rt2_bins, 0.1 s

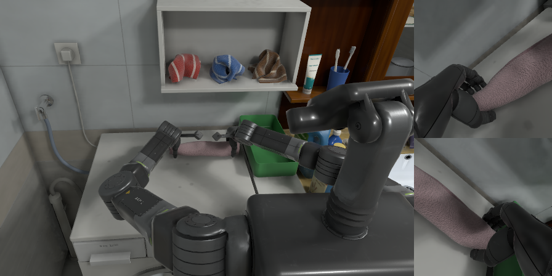R 697 68 28, 21 0 -98, 97 10 20, 51, tips 15 13 125, 21 80 126, 4 79 127, -13 82 123, -29 80 111. L 697 294 27, 20 0 -98, -98 0 -20, 49, tips 15 -13 125, 21 -78 126, 4 -77 126, -14 -79 123, -29 -82 110. Base. Camera -301 249 786, 81 -7 -58, -6 -100 3

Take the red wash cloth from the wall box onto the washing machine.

0 127 128 128 128 129 128 92 128 129 128 128 127 129 128 129 127 128 128 128 130 129 128 128 128 129 127 130 128 91 128 127 128 128 129 128 128 128 128 128 126 128 129 126 128 128 128 128
